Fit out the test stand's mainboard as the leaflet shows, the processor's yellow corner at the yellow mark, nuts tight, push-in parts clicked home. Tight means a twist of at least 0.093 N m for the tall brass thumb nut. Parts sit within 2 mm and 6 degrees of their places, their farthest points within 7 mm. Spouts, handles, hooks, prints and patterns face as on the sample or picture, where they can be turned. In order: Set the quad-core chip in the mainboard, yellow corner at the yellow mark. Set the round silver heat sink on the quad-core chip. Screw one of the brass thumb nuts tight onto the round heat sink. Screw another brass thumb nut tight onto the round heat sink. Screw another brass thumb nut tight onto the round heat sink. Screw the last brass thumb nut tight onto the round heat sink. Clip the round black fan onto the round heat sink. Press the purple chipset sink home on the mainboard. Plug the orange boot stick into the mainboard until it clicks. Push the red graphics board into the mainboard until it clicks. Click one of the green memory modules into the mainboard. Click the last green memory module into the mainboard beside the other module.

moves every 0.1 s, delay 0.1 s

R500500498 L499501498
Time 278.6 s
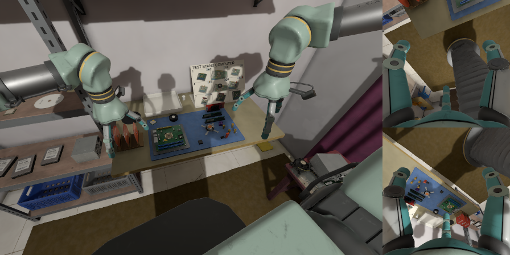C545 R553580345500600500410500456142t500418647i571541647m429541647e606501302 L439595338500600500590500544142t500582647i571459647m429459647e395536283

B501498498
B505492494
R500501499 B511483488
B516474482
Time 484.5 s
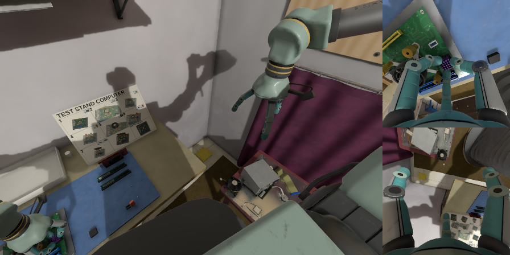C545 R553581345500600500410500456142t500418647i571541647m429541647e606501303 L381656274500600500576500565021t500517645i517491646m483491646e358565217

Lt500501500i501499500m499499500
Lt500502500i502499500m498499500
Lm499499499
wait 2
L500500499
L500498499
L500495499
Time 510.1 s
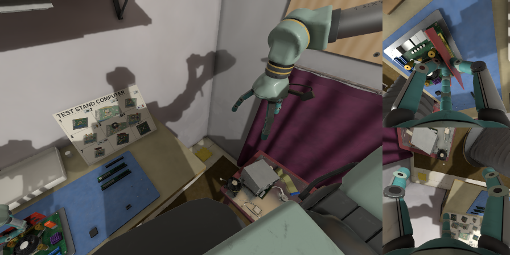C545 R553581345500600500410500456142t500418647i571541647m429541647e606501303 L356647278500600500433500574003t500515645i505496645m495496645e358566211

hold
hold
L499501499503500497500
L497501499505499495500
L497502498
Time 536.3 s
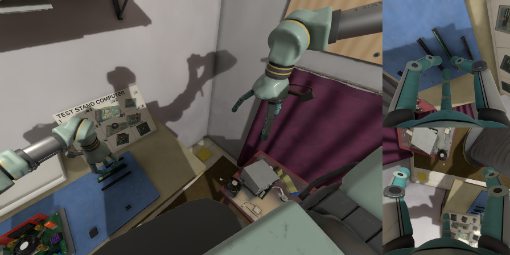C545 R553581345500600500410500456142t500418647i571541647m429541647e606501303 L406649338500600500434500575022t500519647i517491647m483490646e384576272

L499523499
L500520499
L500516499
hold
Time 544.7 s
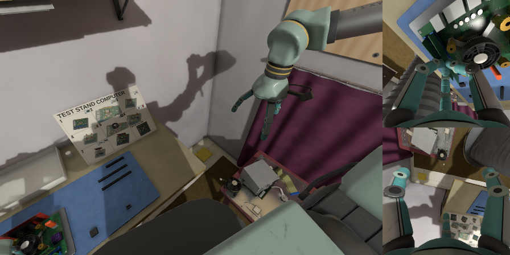C545 R553581345500600500410500456142t500418647i571541647m429541647e606501304 L375652257516599496434514574000t500507646i505496647m495495646e359565196

L504504502496500504500
L504505502495501505500
L504506502
L504507501
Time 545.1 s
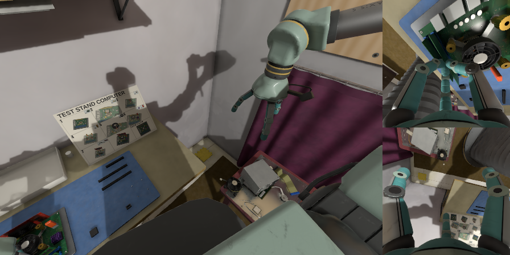C545 R553581345500600500410500456142t500418647i571541647m429541647e606501304 L375652257512599492433514573000t500507646i506496647m496495645e359566198

L504509501
L503511500500500500500
L503513500
L503513500
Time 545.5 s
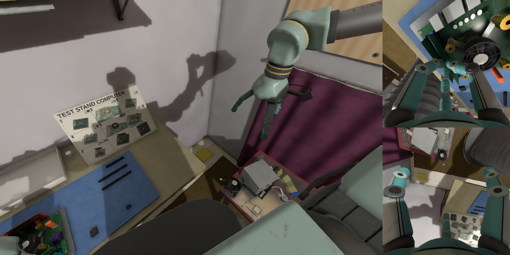C545 R553581345500600500410500456142t500418647i571541647m429541647e606501304 L375653257511599491433514573000t500507645i506495647m496495645e358567200

L503515499
L503517499
L503519499
L503521499
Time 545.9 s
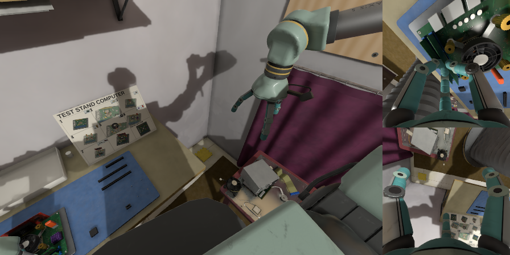C545 R553582346500600500410500456142t500418647i571541647m429541647e605501305 L374654258510599492433513573000t500506644i506494646m496494645e358567200

L499502500500500500500t500478485m527520474
hold
hold
hold
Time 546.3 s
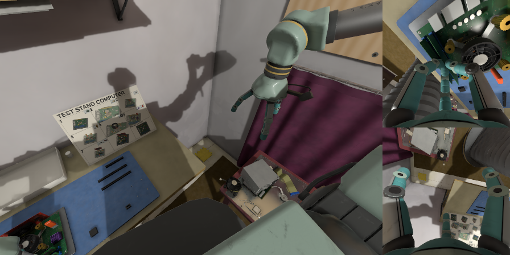C545 R553582346500600500410500456142t500418647i571541647m429541647e605501305 L375654257510599492432513573000t500506645i506494646m496494645e358567199

hold
hold
L499502500
hold
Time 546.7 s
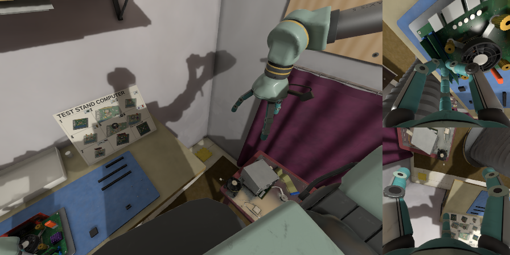C545 R553581345500600500410500456142t500418647i571541647m429541647e606501304 L375654257510599492433513573000t500506645i506494646m496494645e358567199

L499501500
L500500500
Lt500477484
hold
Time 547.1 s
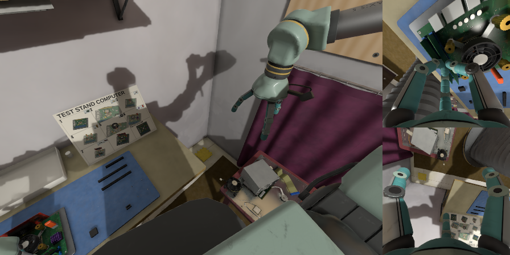C545 R553581345500600500410500456142t500418647i571541647m429541647e606501304 L375653257510599491433513573000t500506645i506495646m496495645e358567199

hold
L500498500
L500495500
L500493500
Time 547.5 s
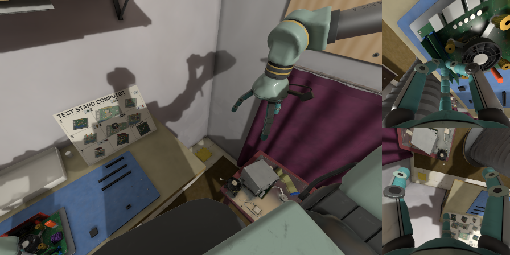C545 R553581345500600500410500456142t500418647i571541647m429541647e606501304 L375653257510599492433513573000t500506645i506495646m496495645e359567199

L500492500
L500491499
L501493498
L501495499
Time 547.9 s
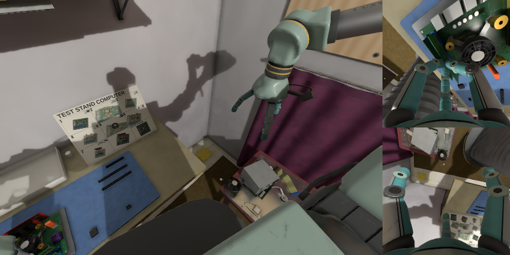C545 R553581345500600500410500456142t500418647i571541647m429541647e606501304 L375650257510599492433513573000t500507645i506495646m496495645e359566198

hold
hold
hold
L501501498501499496500
L501501497503498493500
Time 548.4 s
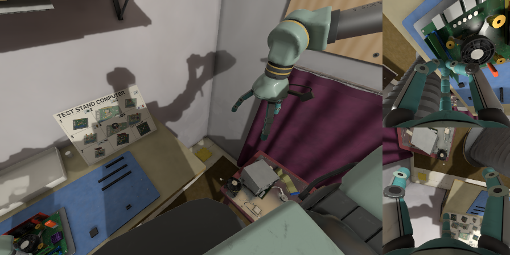C545 R553581345500600500410500456142t500418647i571541647m429541647e606501304 L375649257510599492433513573000t500507645i506495646m496495645e359565198

L501501497503498493500
hold
L500503498503500496500
L499505497505500494500
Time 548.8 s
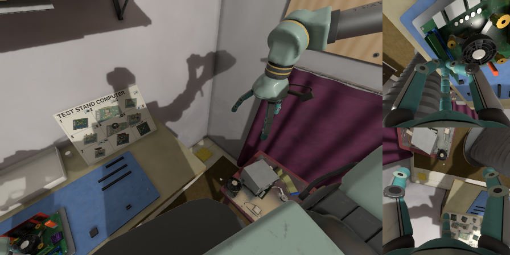C545 R553581345500600500410500456142t500418647i571541647m429541647e606501304 L375649257517598495432515572000t500507645i506495646m496495645e359565195

L498506498
L499506499
L500505499
L501503498
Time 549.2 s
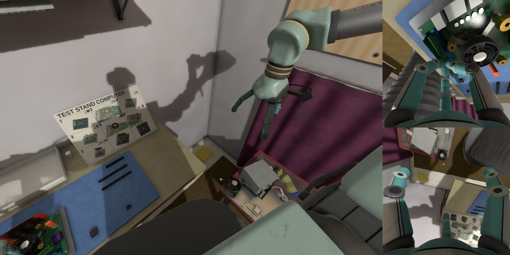C545 R553581345500600500410500456142t500418647i571541647m429541647e606501304 L375651257522598499433516573000t500507645i506495646m496495645e359564193

L500502498
L500502498500500501500
L500504499497500503500
L502506500495500506500
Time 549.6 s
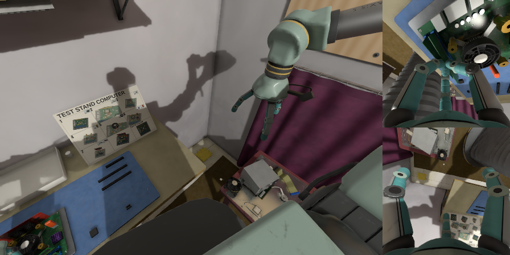C545 R553581345500600500410500456142t500418647i571541647m429541647e606501304 L374651256522598499433516573000t500507645i506495646m496495645e359565193

L501506501
hold
L500504499499500501500
hold
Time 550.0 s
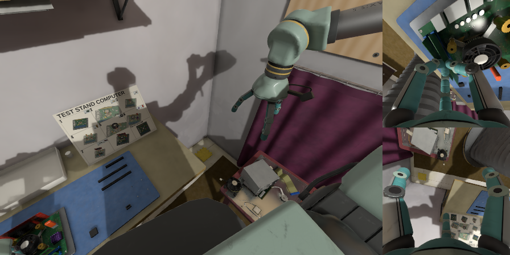C545 R553581345500600500410500456142t500418647i571541647m429541647e606501304 L374652257517598495432515572000t500506645i506495646m496495645e359566196

hold
L501504499499500501500
L502504500497500503500
L503505501495500506500
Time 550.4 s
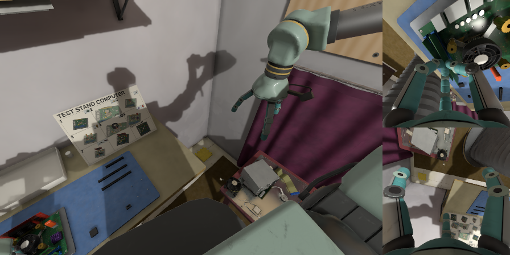C545 R553581345500600500410500456142t500418647i571541647m429541647e606501304 L374652257516598494432515572000t500506645i506495646m496495645e359566196

L503506501
L502507501
L502508500499500501500
L502510499
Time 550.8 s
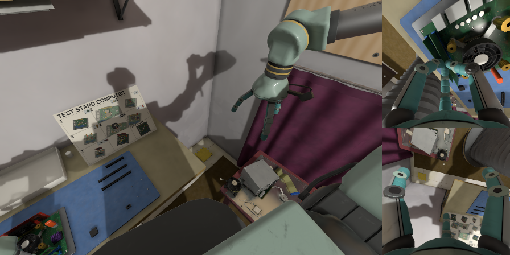C545 R553581345500600500410500456142t500418647i571541647m429541647e606501304 L375653257511599490431515571000t500506645i506495646m496494645e358567199

L502512499
L501514499
L501515499
L501516499
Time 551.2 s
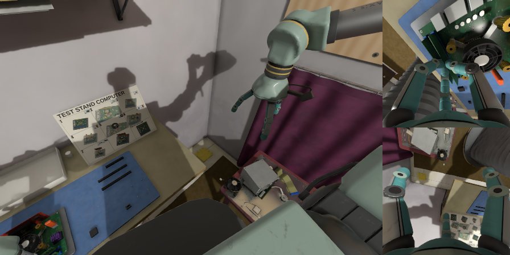C545 R553582345500600500410500456142t500418647i571541647m429541647e606501304 L374654257511599490431515571000t500506645i506494646m496494645e358567200

L501518498t500478485
L501520498
L501522498
L498502500500500499500
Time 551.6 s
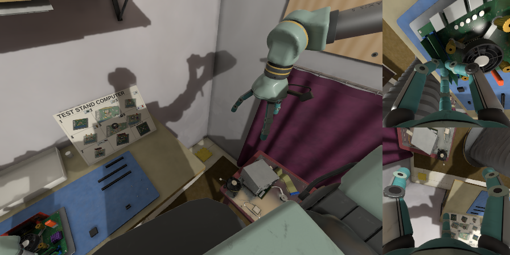C545 R553582346500600500410500456142t500418647i571541647m429541647e605501305 L374654258510599491431513571000t500505644i506494646m496493645e357568201

Lt500479486
L498502500499500499500
hold
hold
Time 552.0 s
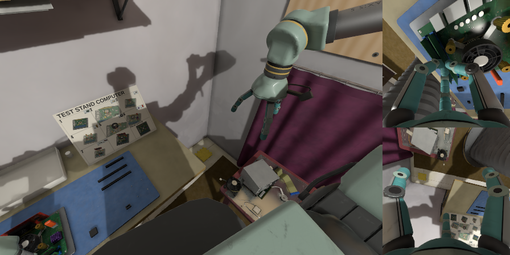C545 R553581346500600500410500456142t500418647i571541647m429541647e605501304 L375654257511599491431514571000t500505644i506494646m496494645e358567199

hold
hold
L499503500
L499502499
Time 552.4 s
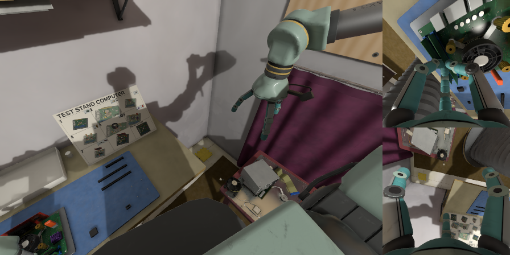C545 R553581345500600500410500456142t500418647i571541647m429541647e606501304 L374654257511599491431514571000t500506645i506494646m496494645e358567200

hold
L500501499t500477484
hold
hold
L500499499
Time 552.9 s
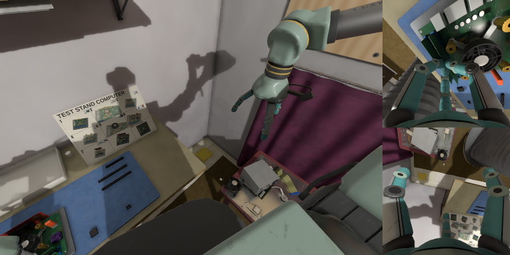C545 R553581345500600500410500456142t500418647i571541647m429541647e606501304 L375654257511599490431514571000t500506645i506495646m496494645e358567199

L500496499
L500493499
L500492500
L500491500
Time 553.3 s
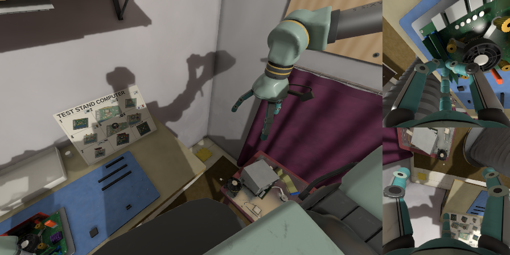C545 R553581345500600500410500456142t500418647i571541647m429541647e606501304 L375653257511599490431514571000t500506645i506495646m496494645e359567199

L501492499
hold
L501498499
hold
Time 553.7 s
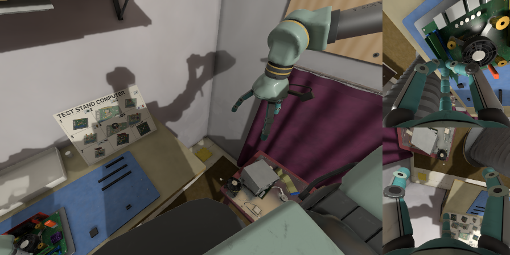C545 R553581345500600500410500456142t500418647i571541647m429541647e606501304 L375649257511599491431514571000t500506645i506495646m496495645e358566198

hold
L500500500500500499500
L500500501500501497500
L499502500502501495500
L498504499504501494500
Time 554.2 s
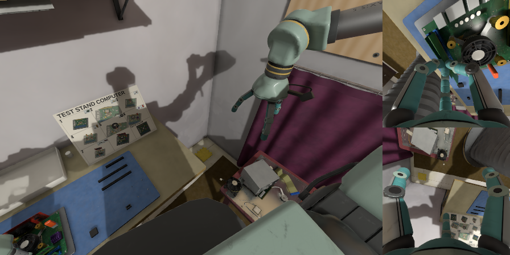C545 R553581345500600500410500456142t500418647i571541647m429541647e606501304 L375649257512599490431515571000t500506645i506495646m496495645e359566198

L498506498504500495500
L499506499
L500505499
L501503498
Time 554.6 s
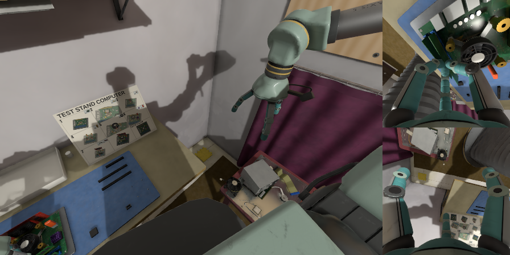C545 R553581345500600500410500456142t500418647i571541647m429541647e606501304 L374651258518598494433516572000t500506645i506495646m496495645e359566197

L501502498
L500502498500500502500
L501505498500500507500
L502507499501499512500
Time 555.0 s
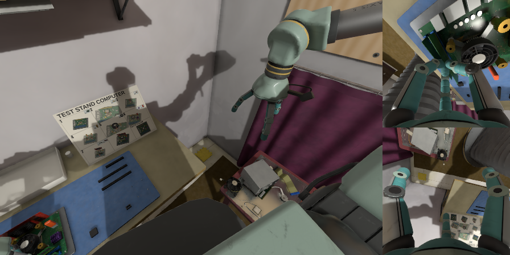C545 R553581345500600500410500456142t500418647i571541647m429541647e606501304 L374651257517598494432516572000t500506645i505495646m496495645e359566196

L502506499501499511500
L501504499
hold
hold
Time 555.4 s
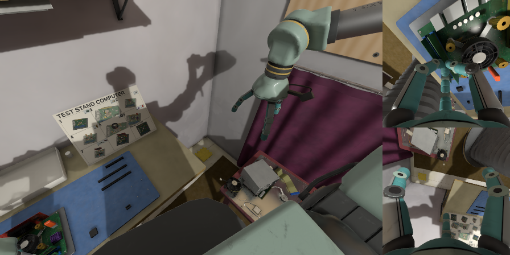C545 R553581345500600500410500456142t500418647i571541647m429541647e606501304 L374653257506600495431508572000t500506645i505495646m496495645e358566197

hold
hold
L500502499501500504500
L502502499502500510500
L503503499502501512500
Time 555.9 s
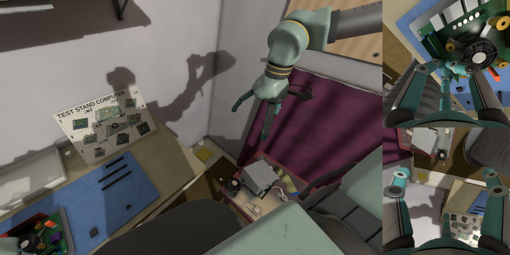C545 R553581345500600500410500456142t500418647i571541647m429541647e606501304 L374653258504600496430506572000t500506645i505495646m495495645e359567197

L502503499502500509500
L501504500
L500506500
L500507500
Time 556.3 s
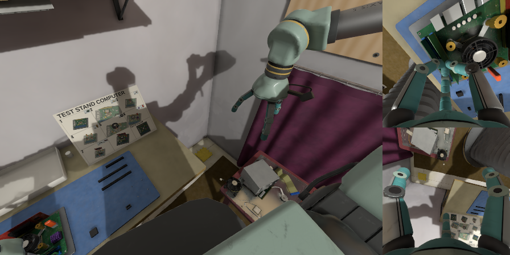C545 R553581345500600500410500456142t500418647i571541647m429541647e606501304 L375654258494600498430498572000t500506645i505495646m496495645e359567198

L500508499
L501508499
L501509499
L501511499
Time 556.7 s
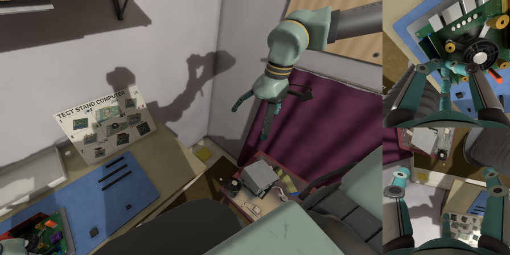C545 R553581345500600500410500456142t500418647i571541647m429541647e606501304 L374655258494600498430497572000t500506645i506495646m496495645e359568198

L501513499m527519475
L500515499
L500517499
L501520499t500477485
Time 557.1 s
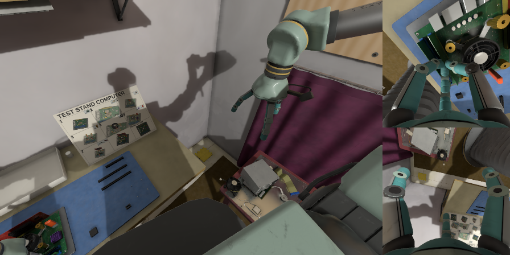C545 R553582346500600500410500456142t500418647i571541647m429541647e605501305 L374656258494600498430497571000t500506645i506495646m496494645e358569199

L498502500500500500500
L500502499
hold
L500503499500501499500
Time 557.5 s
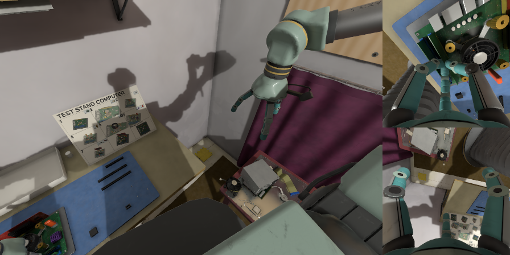C545 R553582346500600500410500456142t500418647i571541647m429541647e605501305 L374655258493600498430497571000t500506645i506495646m496494645e358569199

hold
hold
L501503499t500477484
hold
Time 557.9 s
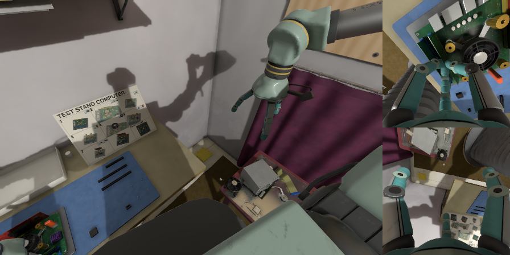C545 R553581345500600500410500456142t500418647i571541647m429541647e606501304 L374655258494600498430497572000t500506645i506495646m496494645e359568198

L501502499
L501501499
hold
L500500499
hold
